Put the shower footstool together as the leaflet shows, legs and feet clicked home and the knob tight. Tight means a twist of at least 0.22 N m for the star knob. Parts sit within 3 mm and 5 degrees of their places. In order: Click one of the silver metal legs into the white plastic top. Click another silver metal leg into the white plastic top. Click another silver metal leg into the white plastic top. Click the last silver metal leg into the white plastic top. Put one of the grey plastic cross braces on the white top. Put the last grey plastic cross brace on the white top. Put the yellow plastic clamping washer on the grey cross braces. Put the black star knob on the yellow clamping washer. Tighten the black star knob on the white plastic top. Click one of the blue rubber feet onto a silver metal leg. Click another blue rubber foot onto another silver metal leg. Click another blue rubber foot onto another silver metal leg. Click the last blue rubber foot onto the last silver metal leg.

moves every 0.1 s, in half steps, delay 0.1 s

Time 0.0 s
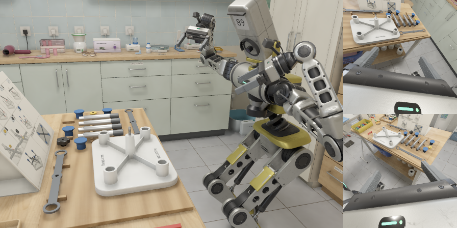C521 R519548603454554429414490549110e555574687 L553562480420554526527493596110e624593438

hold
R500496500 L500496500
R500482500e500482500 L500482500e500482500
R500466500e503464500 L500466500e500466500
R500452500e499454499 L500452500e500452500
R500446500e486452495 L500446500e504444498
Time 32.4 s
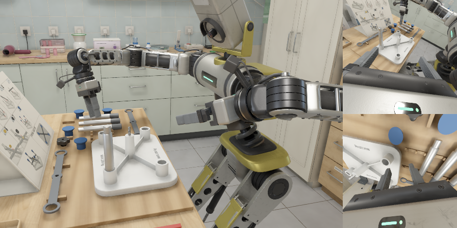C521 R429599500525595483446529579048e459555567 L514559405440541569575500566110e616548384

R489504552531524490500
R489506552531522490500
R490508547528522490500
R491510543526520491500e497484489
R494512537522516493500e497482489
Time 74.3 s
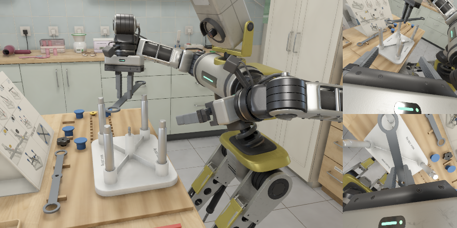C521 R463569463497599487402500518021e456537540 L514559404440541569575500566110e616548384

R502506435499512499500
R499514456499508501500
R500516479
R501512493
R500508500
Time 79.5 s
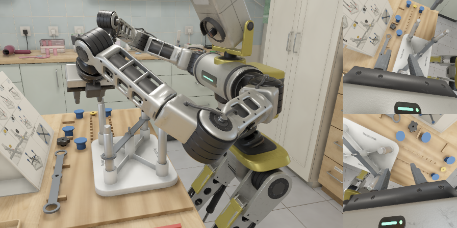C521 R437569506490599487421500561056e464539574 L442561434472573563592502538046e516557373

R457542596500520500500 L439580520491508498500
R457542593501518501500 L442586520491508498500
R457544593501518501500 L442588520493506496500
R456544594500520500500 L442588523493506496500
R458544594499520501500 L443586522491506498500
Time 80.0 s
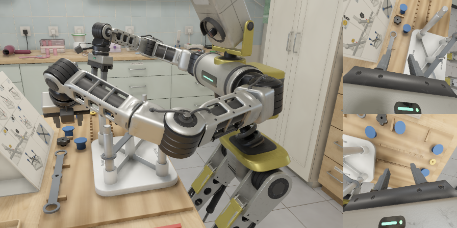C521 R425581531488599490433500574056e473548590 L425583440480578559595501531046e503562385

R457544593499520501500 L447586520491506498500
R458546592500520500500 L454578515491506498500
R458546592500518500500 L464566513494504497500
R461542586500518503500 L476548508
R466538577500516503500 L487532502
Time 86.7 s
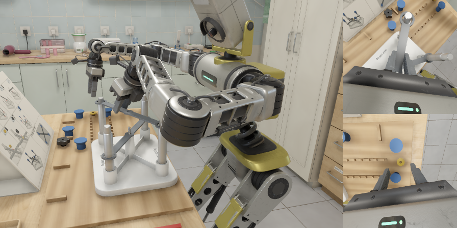C521 R409599567484598492455500589056e483555599 L457581468458583538567501574021e505555383

L500542500e505514494
L500542500
L500540500
L501540499
L501534499
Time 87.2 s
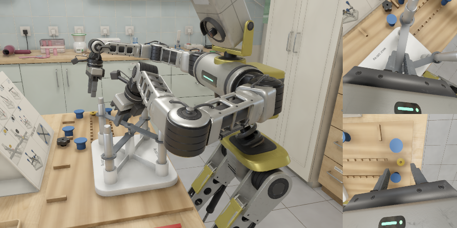C521 R409599567484598492455500589056e483555599 L457593469458582538567501574021e506560382

L500522500
L500512500
hold
L500502500
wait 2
L500502500500500500513
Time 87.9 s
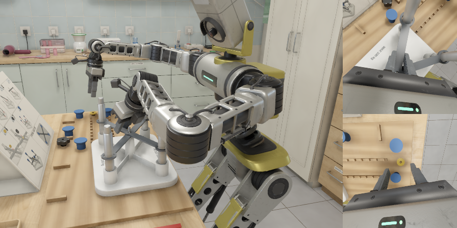C521 R409599567484598492455500589056e483555599 L457598468458583538567501574021e507563381

hold
hold
hold
R499506499 L500490500
R499520499 L501474499
R500528500 L508458491501500501534
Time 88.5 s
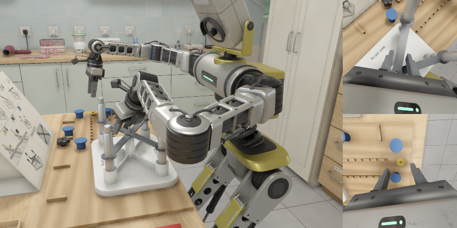C521 R409599567484598492455500589056e483555599 L457597468458583538567501574034e507563381

R501528501 L519448479504502504500
R500524500 L532442461507504507500
R500518500 L544442445510504509500
R500510500 L554444433512504511500
L560448427513504512500
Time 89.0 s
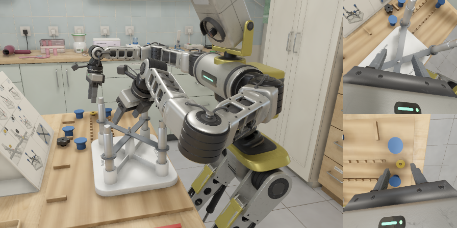C521 R408606567484598492455500589056e483556599 L464584461455578543569500573068e516558373

L562452424515506513500
L567456423515506513500
L568458421515506513500
L568460418515506513500
L568464418516506512500
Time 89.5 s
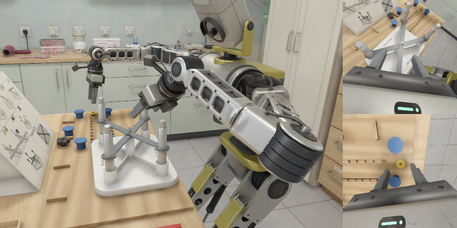C521 R408606567484598492455500589056e484556599 L481571441448566554572500570068e554558359

L568466418516506512500e682468537
L568468416515506513500e662476556
L569470414516506515500
L566476420516506515500
L560482427513506512500
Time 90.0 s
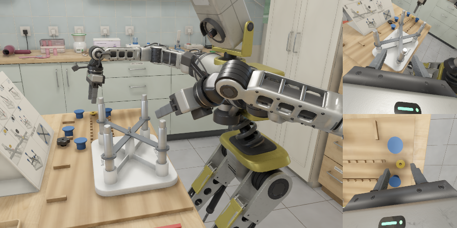C521 R408606567484598492455500589056e484557599 L499562419444551565575499566068e599552369

L546486442510506509500
L530492460507504507500
L517498478
L507500490
hold
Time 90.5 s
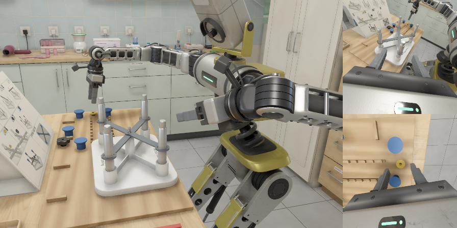C521 R409606567484598492455500589056e484557599 L510559406442541571578500563068e611554379

hold
R500516500 L500500500
R500532500
R500546500
R500548500 L500500500501500501500
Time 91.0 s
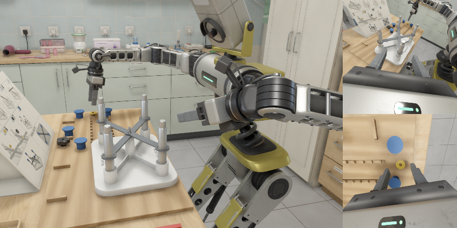C521 R408609567484598492455500589056e484558599 L511559406443541571578500563068e611554379

R500546500
R500538500e496500499
R500526500
R500516500
hold
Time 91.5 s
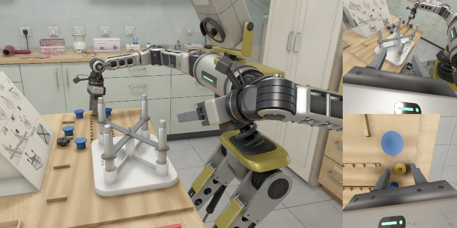C521 R408620567484598492455500589056e483559599 L511559406442540571578500563068e611554379

hold
R500500500
R500500500500500500460
R500500500500500500460
R500500500500500500462
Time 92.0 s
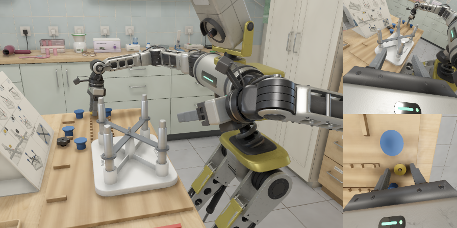C521 R409621567484598492455500589038e483559599 L511559406442540571578500563068e611554379

hold
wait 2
R500488500
R500472500
R504456493500496500500
R509446484500492500500
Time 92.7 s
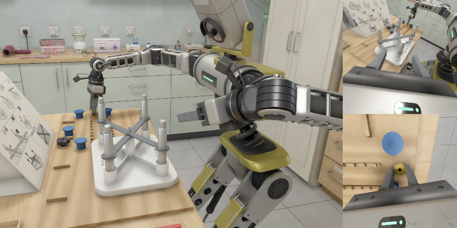C521 R409617567484598492455500589030e484559599 L511559406442540571578500563068e611554379

R518436465500484500500
R527434449499476499500
R534436432499468499500
R540440420500464500500
R542442417501460499500
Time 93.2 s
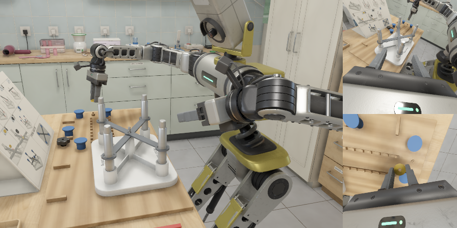C521 R415601554486598489437500578030e484556599 L511559406442540571578500563068e611554379

R544442415501460499500
R544442415499460499500
R544442415499460499500e473478476
R545444417499460499500e469474469 Le500506500
R544444415500460500500e467474465
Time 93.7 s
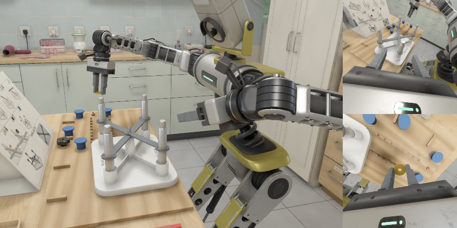C521 R427585532491598485413500550030e477552594 L511559406442540571578500563068e611554379

R544446415500460500500
R542446417500460500500
R544446418499462499500
R545446417499462499500
R545448417500460500500
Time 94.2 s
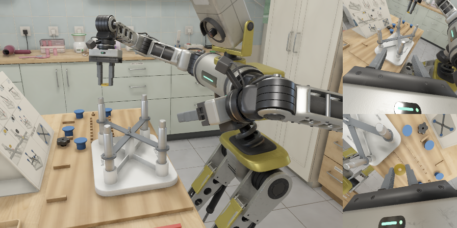C521 R439570510497598483401500516030e468545582 L511559406442540571578500563068e611554379

R542454417500460500500
R542472417500460500500
R544494418499460499500e477484436
R544522418499462499500e478498440
R544544418500462500500e478508437
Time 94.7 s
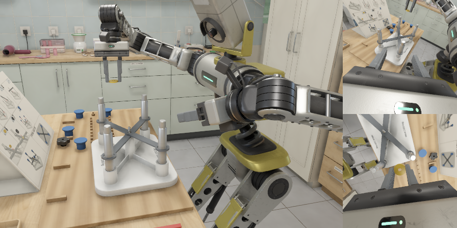C521 R451563488504598483402500479030e460538564 L511559406442540571578500563068e611554379

R544558418500460500500
R544562418497460500500
R541564424497464500500
R536562433500468500500
R527554449500476500500
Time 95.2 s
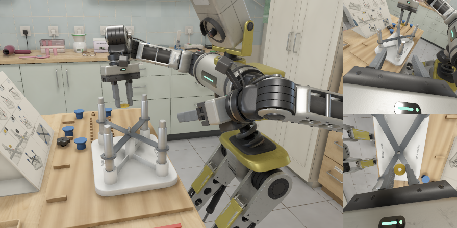C521 R463579467510598485416500446030e455543546 L511559406442540571578500563068e611554379

R518546465500484500500
R510532482497492500500
R504520496
R500508500
hold
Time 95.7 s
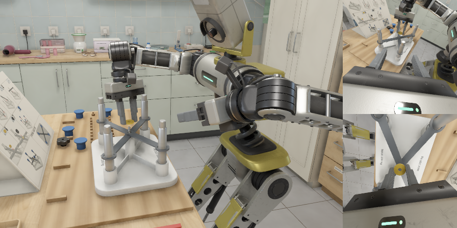C521 R466588460511598486422500438030e454548539 L511559406442540571578500563068e611554379

hold
R500506500
R500514500501498501500
R500522500
R500524497
R499524499
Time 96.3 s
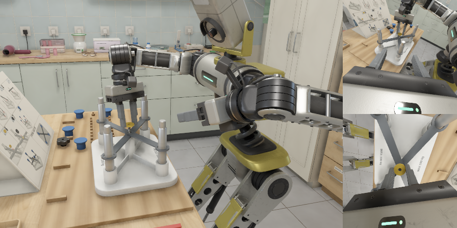C521 R466591460511599486422500437030e453549539 L511559406442540571578500563068e611554379

R500524500
R500518500
R500512500
R500506500
hold
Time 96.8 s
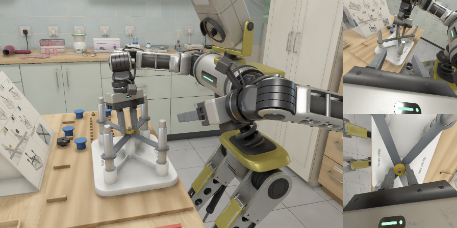C521 R466596460511599486422500437030e453552539 L511559406442540571578500563068e611554379

hold
hold
R500502500501500499514
hold
hold
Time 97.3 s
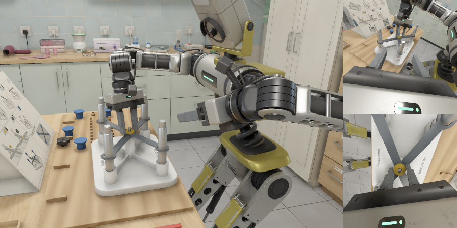C521 R466596460511599487422500437044e453552539 L511559406442540571578500563068e611554379

hold
R500496500
R499482501
R496462502500500500524
R486444506501502501500
R474430511
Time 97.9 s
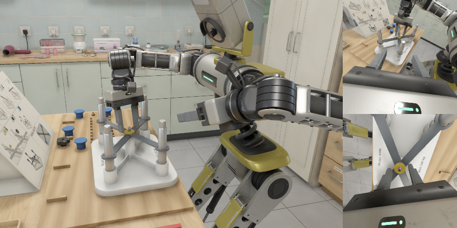C521 R466593460511599487422500437056e453550539 L511559406442540571578500563068e611554379

R460420518503500503500
R449414524503500503500
R441414527503502503500
R434420532504502504500e513446506
R427440534504502504500e516442509
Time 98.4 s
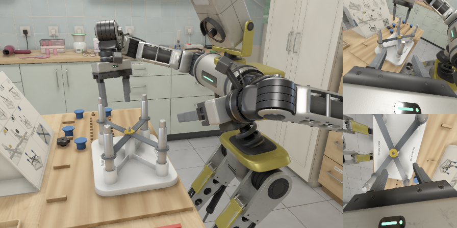C521 R454572465509599489421500438068e455540540 L511559406442540571578500563068e611554379

R418462537504502504500e516448509
R410488540504502504500e510472509
R405508543506504505500
R406530545506504505500
R412546542506502505500
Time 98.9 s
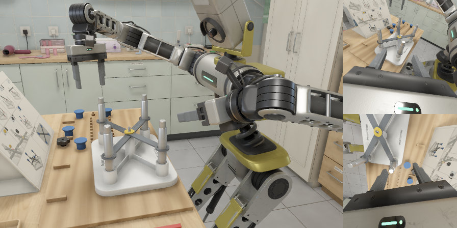C521 R432563475505600493420500440068e458531542 L511559406442540571578500563068e611555379

R423564535506502505500
R432578531504502504500
R441590527504502504500
R445598526
R450598523503502503500
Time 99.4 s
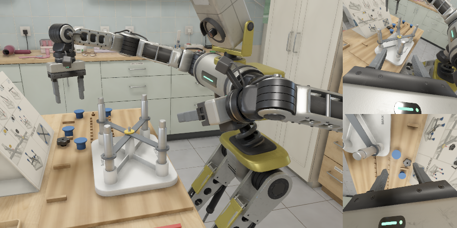C521 R412581485502600497419500441068e455539542 L511559406442540571578500563068e611555379

R453594522503502503500
R464582516
R474566511503500503500
R485544505
R493524502
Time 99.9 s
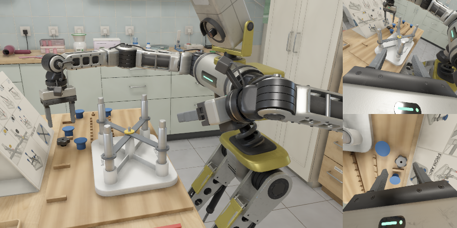C521 R401604490501600500418501442068e453550540 L511559406442540571578500563068e611555379

R497510500
hold
hold
hold
R501514501
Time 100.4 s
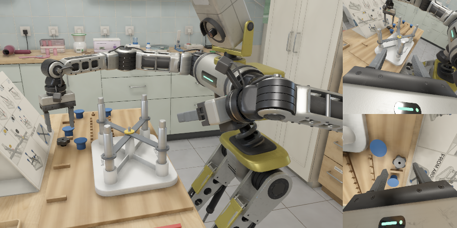C521 R400607490500600500418500442068e453552539 L511559406442540571578500563068e611555379

R501530501
R501544501
R500546500
R500544500
R500538500
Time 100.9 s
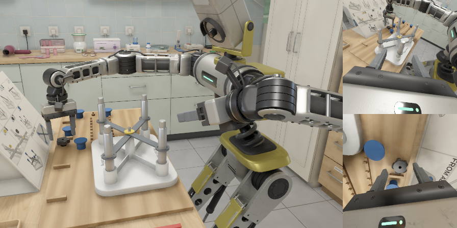C521 R401616490500600500418500442068e453556539 L511559406442540571578500563068e611555379

R501528499
R500518500
R500510500
hold
hold
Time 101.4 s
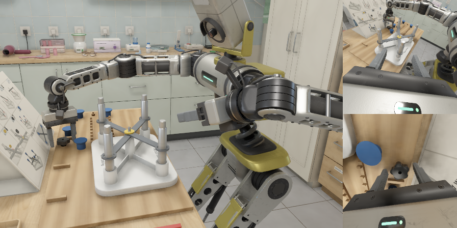C521 R401622490500600500418500442068e453559539 L511559406442540571578500563068e611555379

R500500500500502500460
R500500500500502500460
R500500500500500500460
R500500500500500500490
R500500500500500500490
R500500500500500500490
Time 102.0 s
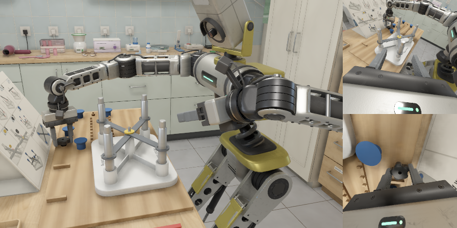C521 R401622490500600500418500443045e453559539 L511559406442540571578500563068e611555379

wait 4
R500486500
R501472499
R504452498500498500500
R510436495
R518420492500494500500
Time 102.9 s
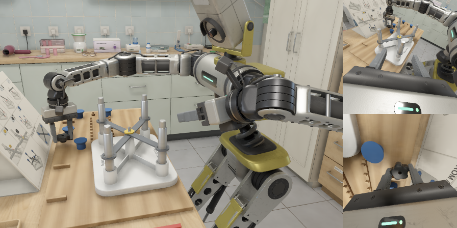C521 R401617490500600500418500442045e453557539 L511559406442540571578500563068e611555379

R529410486500492500500
R539402481500490500500
R546400479499488499500
R547400478499486499500
R548402479501486499500e511446497
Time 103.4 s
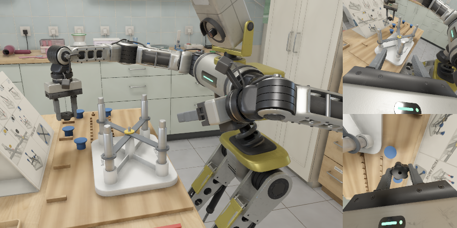C521 R409593486500600500423500436045e454545543 L511559406442540571578500563068e611555379

R554406476501484499500
R561414471500482500500
R570428466500480500500
R579442463501478499500e515458489
R584454460501476499500e519454490
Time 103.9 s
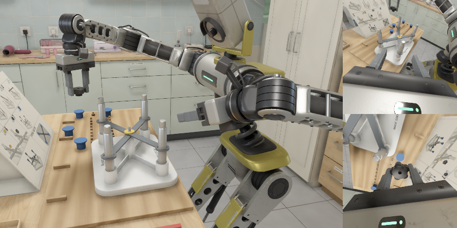C521 R425569479500600500434500425045e457533541 L511559406442540571578500563068e611554379

R588466458500474500500
R588488458500476500500
R584510460500476497500
R577540465500478497500
R573564466499480499500
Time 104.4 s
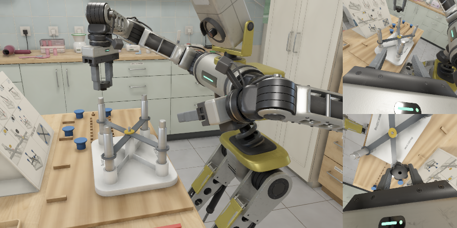C521 R448563469500600501452500412045e460526537 L511559406442540571578500563068e611554379

R565576470500482500500
R557576473500484500500
R544568478499488499500
R530556487499490499500
R515538495
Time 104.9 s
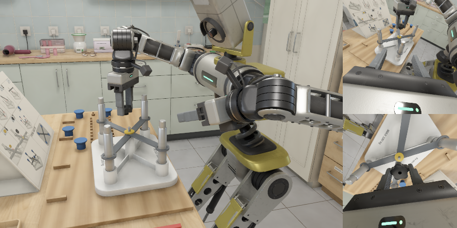C521 R464581461500600500467500406045e457532533 L511559406442540571578500563068e611554379

R505520497e500502497
R501508499
R500502500
hold
hold
